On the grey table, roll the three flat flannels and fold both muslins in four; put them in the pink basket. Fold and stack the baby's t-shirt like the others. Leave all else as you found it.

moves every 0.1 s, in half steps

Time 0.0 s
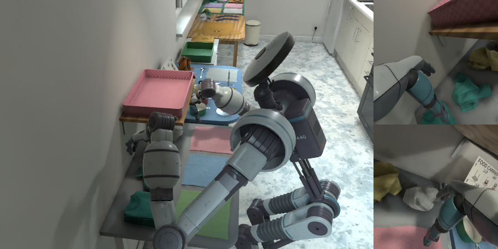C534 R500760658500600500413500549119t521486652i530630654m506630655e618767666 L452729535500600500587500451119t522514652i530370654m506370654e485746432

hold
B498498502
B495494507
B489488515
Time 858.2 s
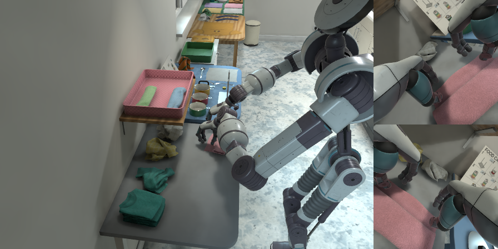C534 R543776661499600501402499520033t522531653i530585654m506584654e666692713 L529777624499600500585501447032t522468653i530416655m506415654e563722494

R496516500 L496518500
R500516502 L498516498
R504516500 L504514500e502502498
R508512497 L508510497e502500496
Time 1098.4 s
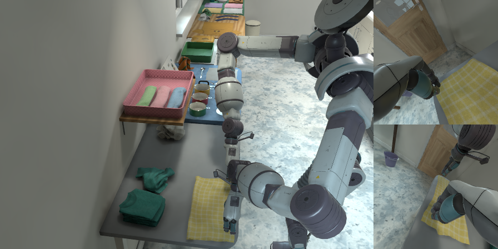C534 R555775545498600494482494402000t520548654i529562654m506564654e556648661 L543774470500600500518500598000t521449653i530434655m506436654e590674404

R494486500 L494484502
R496490500i501503500 Lt501497499
Ri501503500 L498496500
Ri501503500
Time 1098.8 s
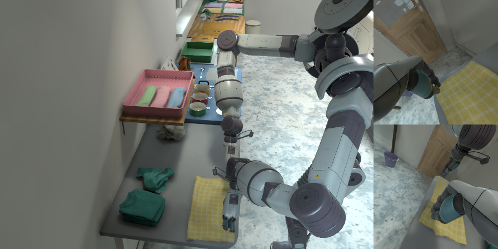C534 R554773545498600494482494402000t520548654i530562655m506564654e555646661 L542772471500600500518500598000t521449653i530434655m506437654e590673404

Ri500503500
Ri500503500
Ri500503500
hold
hold
hold
Ri501503500
Rt500503499i501503500
Ri500504500
Ri500504500
Ri500503500
Rt501504499
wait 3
Rt501503499i501503500
Ri501503500 Lt500497499
Ri500503500m500499500
Rt501504499i500503500
Ri500503500
Ri500503500
Rt500503499
Ri501503500
Ri501503500
Ri501503500
Rt501504499i500503500
Rt501503499i501506501m500501500 Lt501498499i500502499
R500502498t501496500i501511502m499508501 L502504500t500505501i500495501m500493501
R502506496t500482500i501521502m499518501 L502506500t500519501i500483502m500478503
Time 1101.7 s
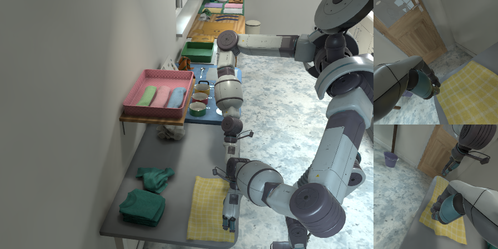C534 R554773545498600494482494402000t520548653i531564655m506566654e555646661 L542772471500600500518500598000t520450653i530433655m506435654e590673404

R502508496502500500500t500474500i501529501m500521501 L504508500t500527500i501471502m500474501
R500508496t500479500i499523499m500521500 L502506500t500523500i500481500m500484499
R500506496502500500500i499514498 L504506502i500489498m500490498
R502508496i499505498 L504506502498500500500t501504500
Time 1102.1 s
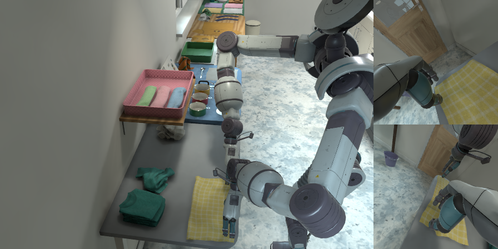C534 R554774544498600495482495402049t520523653i531593656m506591655e555647659 L543774471500600500518500598047t520477654i530408656m505410655e590673404

R502506496502500500500t501499500 L504508502i499498499
R502506494 L502508500
R502506494502500500500i500499500 L504508500
R502508496t501501500i499499500 L504506500
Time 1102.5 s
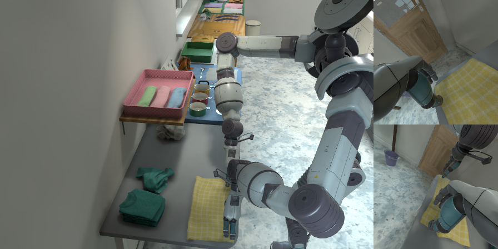C534 R554776543499600496482496402051t521522653i530594654m506593655e554647657 L543775471500600499518501598050t521478653i530407655m505407654e590674404

R502508496502500500500 L504506502
R502508496502500498500t500501500 L504506502
R500506496 L504508502
R500506496502500500500 L502506500
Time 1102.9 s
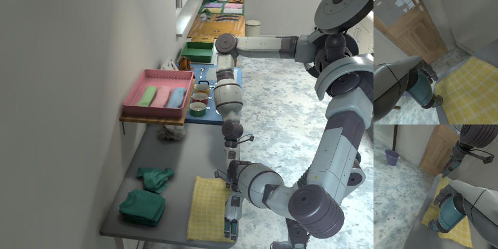C534 R555777542499600497482497402050t521523653i529593654m506593655e553648655 L544776471500600499518501598050t521478653i530407655m505407654e590675405

L502504500
hold
R500500500
hold
hold
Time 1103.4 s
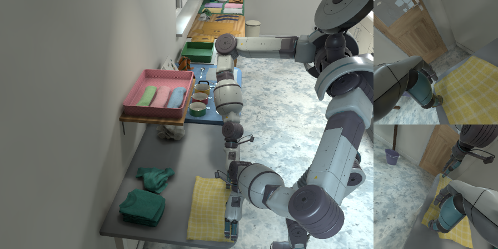C534 R555778542499600498482498402050t521523653i529593654m506593655e552648654 L544777471500600499518501598050t521478653i530407655m505407654e590675405

hold
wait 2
R500508500 L500508500
R500514500 L500514500
R500520500 L500520500
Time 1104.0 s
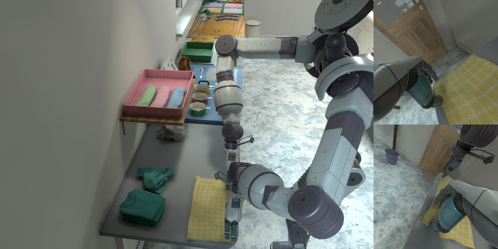C534 R555780542499600498482498402050t521523653i529593654m506593655e553649654 L545779471500600499518501598050t521478653i530407655m505407654e590676405

R500518500 L498518500
R500514500 L500514500
R500510500 L500510500
R500508500 L500508500
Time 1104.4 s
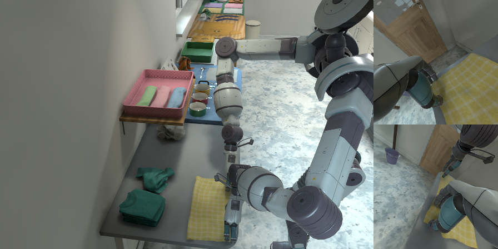C534 R555782542499600498482498402050t521523653i529593654m506593655e553652654 L544782471500600499518501598050t521478653i530407655m505407654e590677406

R500508500 L502510500
hold
R500504500 L500502500
L498500500498500500500
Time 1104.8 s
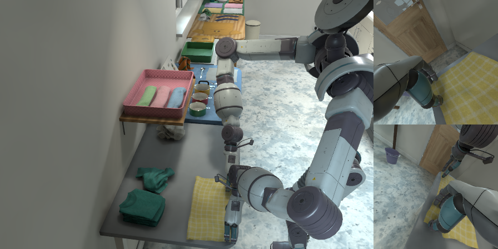C534 R555783542499600498482498402050t521523653i529593654m506593655e553652653 L544782471500600500518500598050t521477653i530407655m505407654e590678406

hold
hold
R500504498t500502500i500499500m500498500 L500502502t500498500i500502500m500502500
R500504496 L500502504t500496500m500501500
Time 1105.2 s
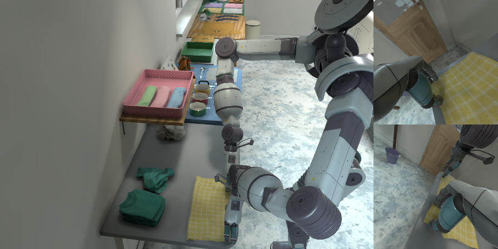C534 R555783541499600498482498402050t521522653i529593654m506592655e553652653 L544782471500600499518501598048t521476653i529408655m505408654e589678406

R498504494t501507499i500496500m500497499 L500502504t501492499i500505499m500502500
R498504494t501512498i500494499m500497499 L500502504t500497500i500503500m500502500
R498504494t501513498i500494499m500497499 L500502504t500497500i500504500m500505500
R500504494t500509499i500495500m500497500 L500500506t500499500i500501500m500501500
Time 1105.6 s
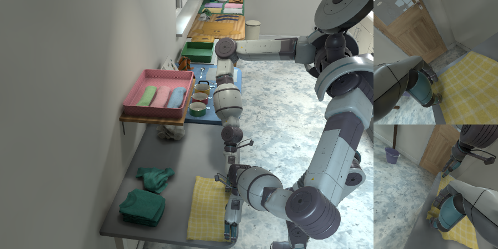C534 R554783540499600498482498402035t522532652i529587654m506589654e552652652 L545782472500600499518501598038t521471653i529412655m506412654e589679407

R500502494t500506500i500497500m500497500 L500500506t500495499i500504499m500502499
R500502494t500505500i500497500m500496500 L500502506t501490498i500506499m500503499e492498505
R499502492t500506499i500496499m500496499 L500502506
R499502492t500506499i500496499m500496499 L500500506t500494499i500504500
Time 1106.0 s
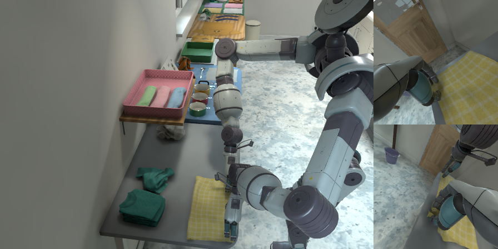C534 R554783539499600498482498402024t522538652i529582653m506584653e552653651 L545783474500600499518501598025t522462651i529418653m506414653e588679408

Ri500496500m500496500 L502500506t500496500i500503500m500502500
R500500496 Lm500503500
R500500496t500503500i500497500m500498500 L500500502t500497500i500503500
Rt500504500i500497500m500497500 Lt500497500i500503500m500503500
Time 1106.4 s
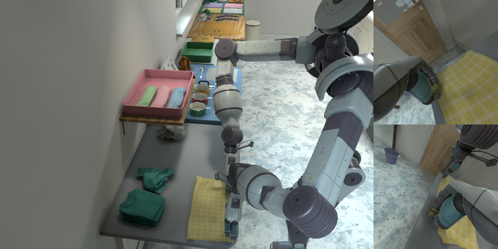C534 R554783538499600498482498402017t522542651i529578653m506580653e552653651 L545783474500600499518501598018t522458651i529421654m506417653e588679408

Lt499506502i500498501m500499501
Rt500503500i500497500m500497500 Lt499506502i500499501m500502501
Rm500497500 Lt499502501m500499501
Rt500501500 Lt500495499i500504499m500501500
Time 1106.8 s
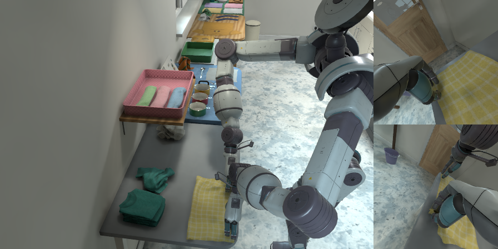C534 R554783538499600498482498402011t522545651i529575653m506577654e552653651 L545782474500600499518501598022t522462653i529421655m506418654e588679408

Rt500499500 Lt501491498i500506498m500503499
Ri500501500 Lt500495499i500504499m500502499
Rt500497501 Lt499507501i500496501m500501500
Rt500499500 L500498502
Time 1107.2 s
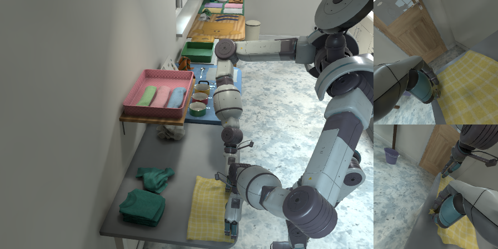C534 R554783538499600498482498402012t522543652i529576653m506576654e552653651 L545783474500600499518501598018t521460652i529423654m506420654e588679408

R500502498t500502500i500499500m500499500 L500494502
Ri500498500 L500492500
R500502498m500499500
Rt500501500
Rt500499500i500501500
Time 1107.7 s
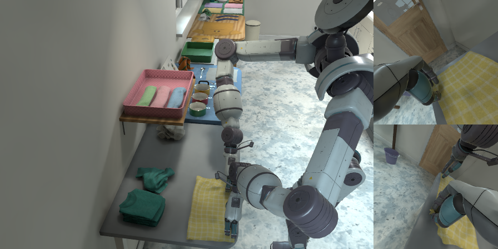C534 R554783538499600498482498402010t522544652i529574653m506575654e552653650 L545781474500600499518501598023t521464653i529420654m506420654e588679408

R500500500
hold
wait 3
R498502498t500501500i500499500m500499500 L500498498500498500500t501504500i500497500m500497500
R498504496498498498500t500504500i500497500m500498500 L500496494502494500500t501507500i500493500m500493500
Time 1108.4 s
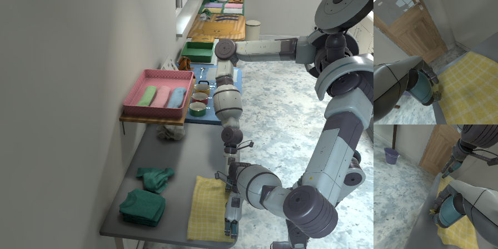C534 R554783538499600498482498402010t522544652i529575653m506575654e552653650 L545781474500600499517501599027t521466653i529418654m506418654e588679408

R498504496t500506498i500496499 L497498492504494500500t500510500i500490500m500491500
R498504496500500500500t501506498m500498499 L497500492504494500500t500510500i500490500m500490500
R500504494t500505499i500497499m500498499 L498500494502494500500
R499502492 L500500494502494500500
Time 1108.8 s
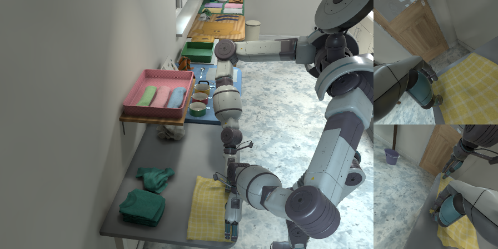C534 R554783537500600498482498402003t522549651i529571653m506572653e551653649 L544781473500600501512499599049t521477653i529407654m505407654e589678407

R497502492 L500500494502494500500
R497502492m500499500 L497500492502494500500
Ri500498500 L497500492504494500500
Rm500499500 L498500494504494498500
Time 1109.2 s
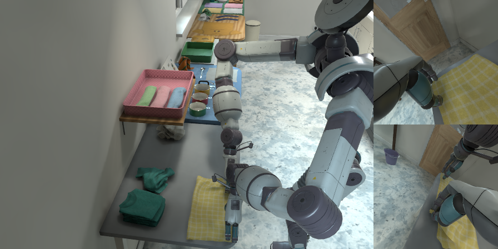C534 R553783536500600498482498402001t522549651i529571653m506572653e551653648 L544781472500600503508497600050t521477653i529407654m505407654e590677406

Rt501503499m500499500
Ri500498499 L498500500500498500500
Rm500499500
hold
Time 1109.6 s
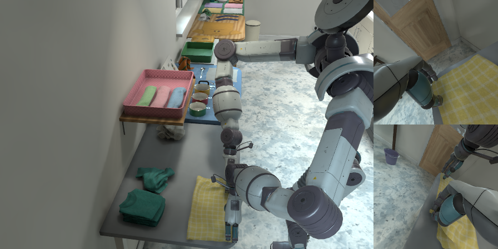C534 R553783536500600498482498402001t522549651i529571653m506571653e551653648 L544781471500600504507496600050t521477653i529407654m505407654e590677406

hold
L500502500
L500506500
L500508500
L500510500
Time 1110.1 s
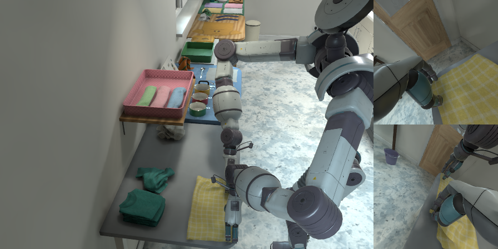C534 R553783536499600498482498402001t522549651i529571653m506571653e551654648 L544782471500600503507497600050t521477653i529407654m505407654e590678406

L500510500
L500510500
hold
hold
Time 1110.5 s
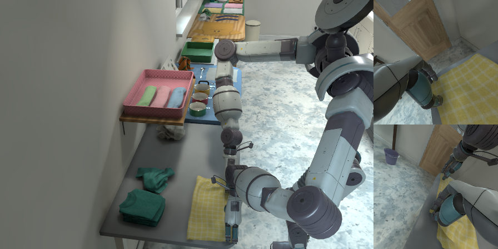C534 R553783536499600497482497402001t522549651i529571653m506571653e551654648 L544783471500600503507497600050t521477653i529407654m505407654e590678406

Li501499501
Lt500498501i501500501m500501501
L500508502t500497500m501500500
L500508504t500494500i500502500m500501500
L500510506t501490498i500505499m500503499
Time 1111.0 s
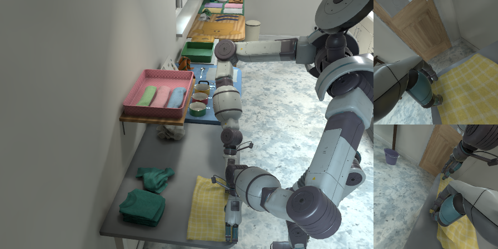C534 R553783536499600497482497402001t522549651i529571653m506571653e551654648 L544782472500600502507498600046t521474653i530407655m506407654e589679406

L501510508t500498500i500504500m500503500
L501508508t500500501i500499500m500504500
L501508508t499499501m500504501
L501510508m500504500
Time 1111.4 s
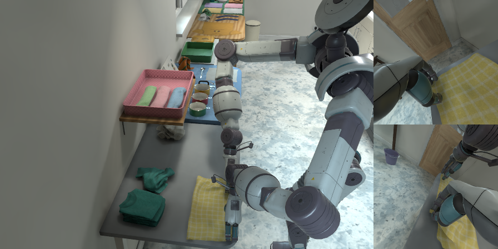C534 R553783536499600498482497402001t522549651i529571653m506571653e551654648 L544783473500600502507498600040t522470653i530407654m506412654e589679407

L501510508t500496500i500499501m500505500
L501510508m500505500
L501510508i500501500m500501500
L501510508t500494499i500506500m500501500
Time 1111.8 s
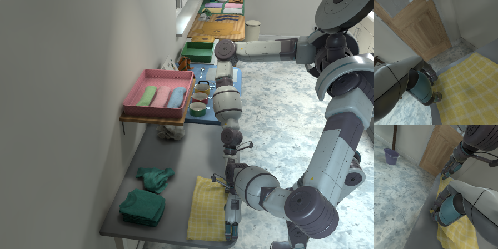C534 R553783536499600497482497402001t522549651i529571653m506571653e551654648 L544782474500600502507498600036t522467653i530404655m506416654e588680408

L501510508t501491498i500509499m500501499
Lt501491498i500509499m500502499
Lt500494498i500508499m500503499
hold
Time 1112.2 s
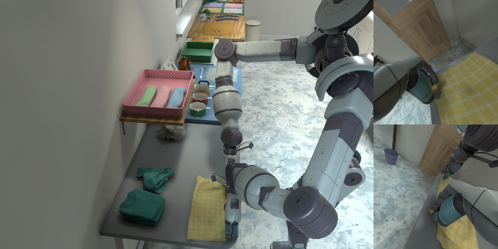C534 R553783536499600498482497402001t522549651i529571653m506571653e551654648 L544783474500600502507498600022t523457651i529412654m506418653e588680408

Lt500498500
Li500503500m500501500
Lt500498500m500502500
Lt499507502i500498501m500499501
L502506504t499507502i500501501m500502501
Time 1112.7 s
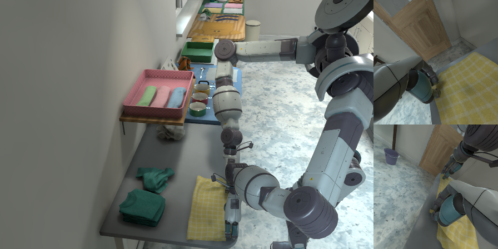C534 R553783536499600497482497402001t522549651i529571653m506571653e551654648 L544783475500600502507498600021t522458652i529414653m506420654e588680408

L502506506t499503502i500504501m500503501
L503506508i500508501m500504501
Lt501500500i500504500m500499500
L500508506t501494498m500503499
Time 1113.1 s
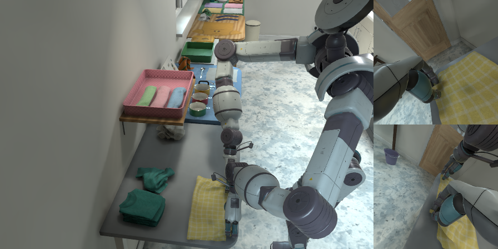C534 R553783536499600498482497402001t522549651i529571653m506571653e551654648 L544782475500600503507497600018t522460653i529419654m506422654e588681408

Lt501488497i500504499m500505499
L500506506t501485496i500507498m500506498
L501506508t499505502i501499501m500500501
L501506510t499507502i501500501m500501501
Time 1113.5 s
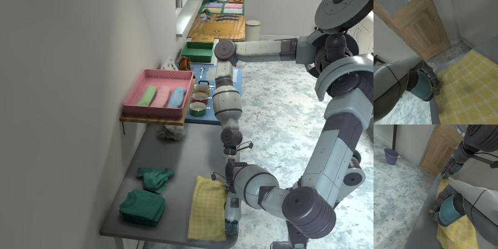C534 R553783536499600498482497402001t522549651i529571653m506571653e551654648 L544783477500600503507497600007t522453652i530423653m506427654e587681409

L501504508t499504502m500503501
Lt500498501i500502501m500504501
Lt500497500i500503500m500505500
Lt500496500i500504500m500505500
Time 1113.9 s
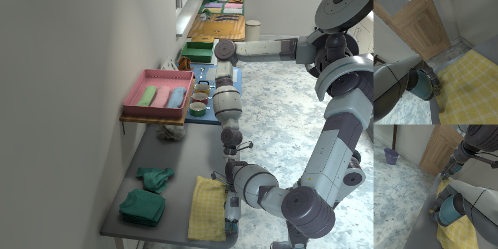C534 R553783536499600497483497402001t522549651i529571653m506571653e551654648 L544783477500600503507497600004t522453653i530425654m506432655e587681409

Lt500496500i500504500m500506500
Li500503500m500505500
Lt500496500i500504500m500505500
Lt500495500
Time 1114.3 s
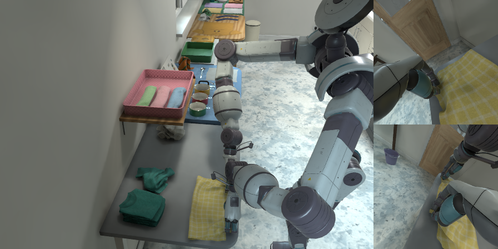C534 R553783536499600497483497402001t522549651i529571653m506571653e551654648 L544782477500600503507497600000t522451654i530429654m506437655e587681409

R500500500 L500500500500500500500t500494499i500504500m500501499
Lt500498499i500505500m500500499
Li500506500
Li500507499
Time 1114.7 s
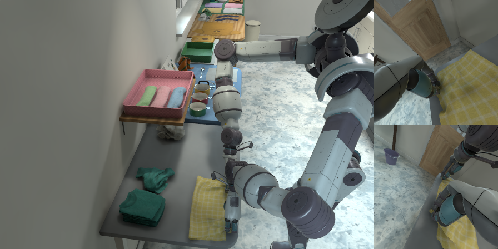C534 R553783536499600497483497402001t522549651i529571653m506571653e551654648 L544782477500600503507497600000t522451654i530432655m506437654e587681409

Li500507499
Rt500503499 Lt500493498i500504498m500501499
L500504500t501487496i499507497m500503499
L500508502t501482494i499510496m500505498
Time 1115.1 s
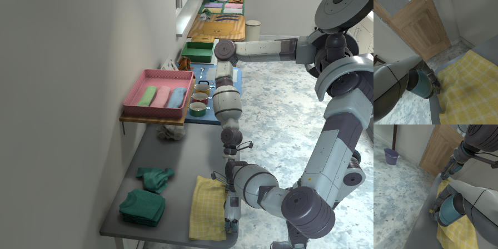C534 R553783536499600497482497402001t522549651i529571653m506571653e551654648 L544782477500600503507497600000t521451654i530433655m506438654e587681409

L502510502502500498500t502482494i499511496
Lm501504498
hold
L502510502
hold
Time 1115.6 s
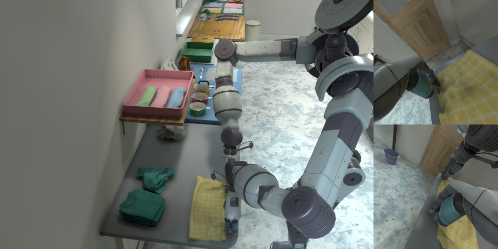C534 R554783536499600497483497402001t522549651i529571653m506571653e551654648 L544782477500600503506497600000t521450654i530433655m506438654e587681409

hold
L502508502
L502506502
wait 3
R498494500 L500500500
R496488500 L500492500
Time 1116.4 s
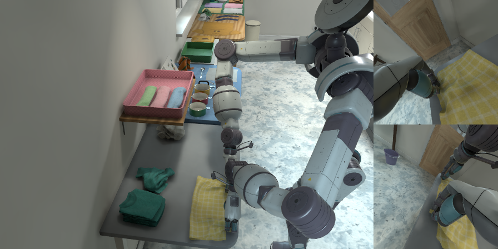C534 R553783536499600497483497402001t522549651i529571653m506571653e551653648 L545782478501600503507497600000t521450654i530433655m506438654e587682409

R496482500 L498486500
R498484500 L496482500
R498484500 L496484500
R496484502 L494484498
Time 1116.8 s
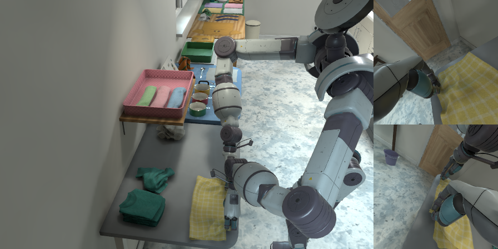C534 R553779536499600497482497402001t522549651i529571653m506571653e551650648 L544779478501600504507496600000t521450654i530433655m506438654e587680408

R494482502 L494484498
R494484502 L494482498
R494484502 L496482500
R494484502 L494484498
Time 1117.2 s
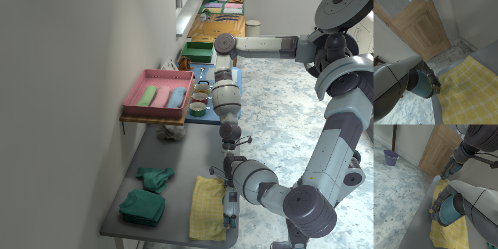C534 R551775536499600497483497402001t522550651i529570653m506571653e550646649 L543775477501600504507496600000t521450654i530433655m506438654e587679408

R494482502 L494484498
R494484502 L494484498
R494484502 L494482500
R494484504 L494484498
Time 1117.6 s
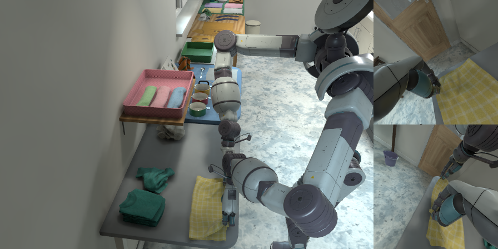C534 R550772537499600497482497402000t522550651i529570653m506571653e550642649 L541771477501600504507496600000t521450654i530433655m506438654e587677407

L496490498
R500496500
hold
hold
hold
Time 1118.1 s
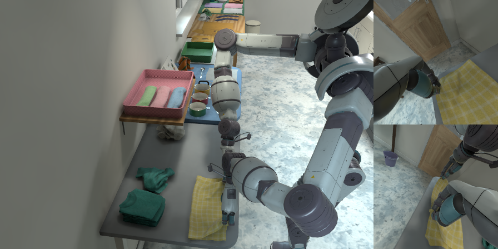C534 R550771537499600497482497402000t522550651i529570653m506571653e550640649 L541771477501600504507496600000t521450654i530433655m506438654e587677407

hold
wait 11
R492488507498510500500 L492490497504502500500
R485478511496520502500 L483478491510504499500
R481472517494524502500 L477470490512506499500e514462477
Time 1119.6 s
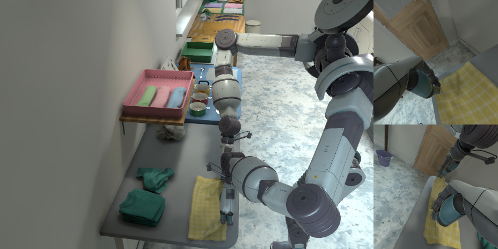C534 R548768538499600496474496404000t522550651i529570653m506571653e552642653 L539768476501600508508492599000t521450654i530433655m506438654e588675405

R483472515494524502500 L479472491512506499500e514464477
R481470513494524502500 L479472489512506499500e517466479
R483474513494524502500 L481474487514504499500e519470479
R481472513494524502500 L477474488514504499500
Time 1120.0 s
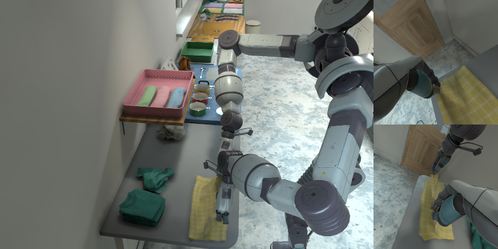C534 R544762541496600492458492410000t522550651i529571653m506571653e558647665 L535762474502599516512483598000t521450654i530433655m506438654e592668401

R481476513494526502500e525526540 L477476490512504499500
R475474512494524504500e524522532 L473472492510504499500
R473474510496522506500e524526530 L472474496510502499500
R473478510496522504500i500499500e524530528 L470478496508500499500
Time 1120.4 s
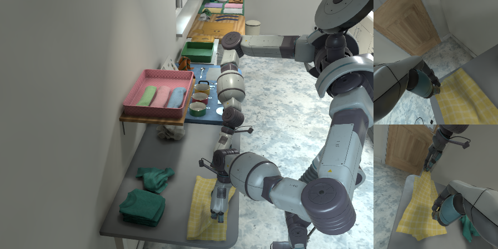C534 R539757543493599490444488418000t522552650i529569652m506570653e563652672 L529757473503597523514476596000t521450654i530433655m506438654e594663399

R473478510494524504500t499494503i500504502m500500501e522530525 L468478498508500499500
R470478508494524506500t499496503i500502502m500498501 L466476498508500499500
R472480508494522506500t500498502i500500501m500497501 L468478498508500499500
R470478508494522506500t500503501i500497501m500496501 L468478500508500499500
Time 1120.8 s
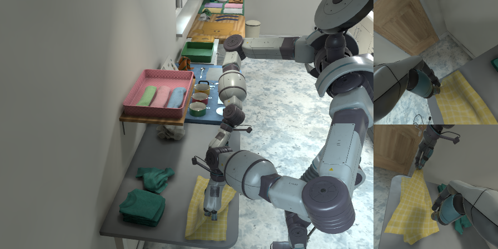C534 R533752545488598488432483429001t521548653i529571654m506568654e567657676 L523753473504596529514471595000t521450654i530433655m506438654e593662398

R470478508494522504500t500504500i500496500m500496500 L468478500508500499500
R478484506496516504500i500495500m500497500 L478484500
Ri500498499 L490494499
Rt501505498i500496499m500498499
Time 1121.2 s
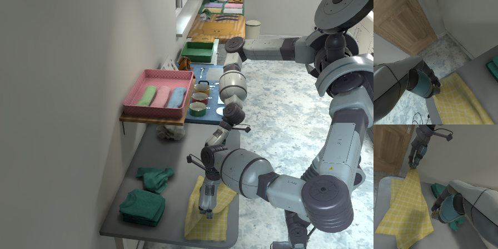C534 R529750546484598487426480436000t521551653i529567654m506565655e569661678 L519750474504595531513468594000t521450654i530433655m506438654e593661399

Rt501510497i500494498m500497499 L500500500
R500500500t501510497i500493498m500497499
R494496502498504500500t500502499i500498499m501500500 L494496500502500500500
R482490505498512502500 L482488499504500500500
R472488506496518504500 L470484500506500500500
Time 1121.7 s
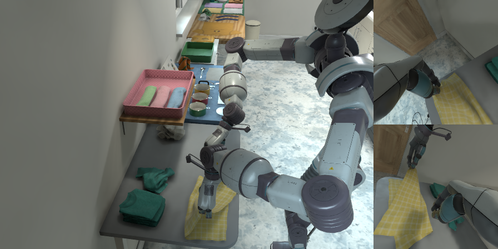C534 R528749546483598487424479439000t521552653i530567654m506564654e569662678 L517749473504594533513467593000t521450654i530433655m506438654e592661399

R468488504496522506500t501503500 L464484502506500500500
R464492506497524508500m499499500 L462490505506500498500
R460490505497524508500e501524490 L458490505506500500500
R460492505497524508500e497522488 L456492505506500500500
